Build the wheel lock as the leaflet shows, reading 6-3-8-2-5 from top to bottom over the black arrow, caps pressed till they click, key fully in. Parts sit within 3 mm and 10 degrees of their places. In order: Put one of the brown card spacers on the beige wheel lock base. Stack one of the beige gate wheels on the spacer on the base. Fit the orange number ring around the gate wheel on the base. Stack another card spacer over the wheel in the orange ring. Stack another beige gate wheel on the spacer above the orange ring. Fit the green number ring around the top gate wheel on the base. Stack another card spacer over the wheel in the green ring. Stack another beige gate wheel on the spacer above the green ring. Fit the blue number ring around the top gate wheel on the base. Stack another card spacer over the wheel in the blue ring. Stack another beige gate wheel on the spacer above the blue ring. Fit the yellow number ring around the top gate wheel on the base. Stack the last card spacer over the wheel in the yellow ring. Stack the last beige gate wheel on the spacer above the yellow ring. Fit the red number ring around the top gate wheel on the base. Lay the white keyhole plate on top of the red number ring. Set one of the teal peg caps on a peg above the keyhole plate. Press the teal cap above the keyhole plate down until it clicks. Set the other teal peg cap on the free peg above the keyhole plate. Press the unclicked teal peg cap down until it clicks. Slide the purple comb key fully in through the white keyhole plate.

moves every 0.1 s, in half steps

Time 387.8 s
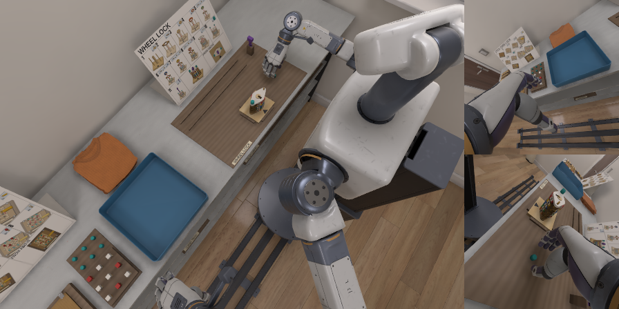C571 R541747438500600500440500420043t515516625i521573625m504576625r488579622l473573609e621709420 L461683223500600500592500460096t515512623i521394624m504394625r487393622l472396602e557664196

Rt500509500i500495500m500489500r500488500l500495500
Rt500508500i500496500m500495500r500494500
Rt500503500m500497500r500495500l500498500
Ri500499500m500499500
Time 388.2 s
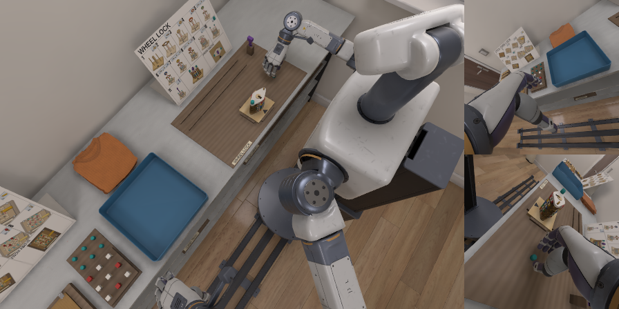C571 R541747438500600500440500420029t515524625i521568625m504568625r488569622l472570609e621709420 L461683223500600500592500460096t515512623i521394624m504394625r487393622l472396602e557664196

Rt500504499i500497499m500498500
Rt500501500i500499500m500501500
Rt500505499i500498500m500499500
Rt499500500i500501500m500500501
Ri500501500m500499500
hold
Rt500499500
Rm500501500
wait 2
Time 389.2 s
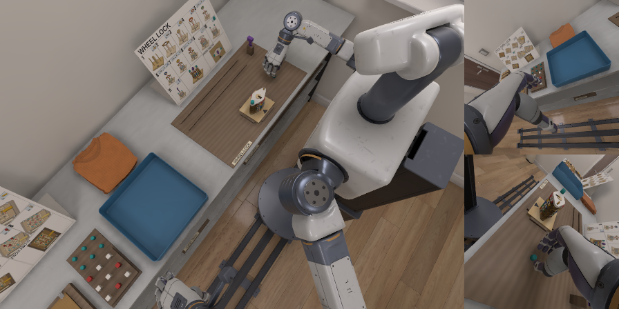C571 R541747438500600500440500420027t515526624i521567625m504568625r488568622l472570609e621709420 L461683223500600500592500460096t515512623i521394624m504394625r487393622l472396602e557664196

R500504500
R502510501500502500500
R502518501
R502524501
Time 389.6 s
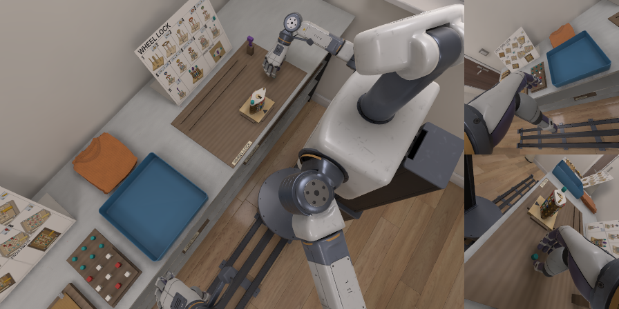C571 R541749439500600500439500421027t515526624i521567625m504568625r488568622l472570609e621709419 L461683223500600500592500460096t515512623i521394624m504394625r487393622l472396602e557664196

R500528500
R500526500
R498522499
R500516500
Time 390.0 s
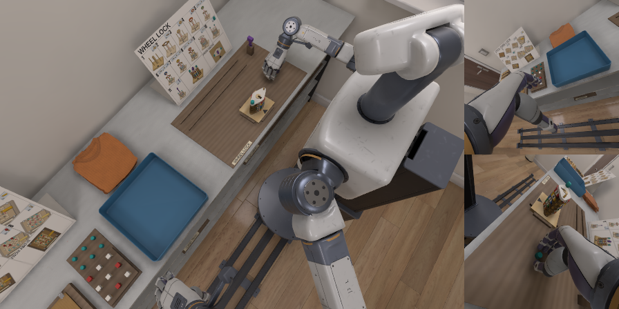C571 R541754439500600500439500421027t515526624i521567625m504568625r488568622l472570609e621710418 L461683223500600500592500460096t515512623i521394624m504394625r487393622l472396602e557664196

hold
hold
hold
Rt500504500i500496500m500495500r500494500l500495500
hold
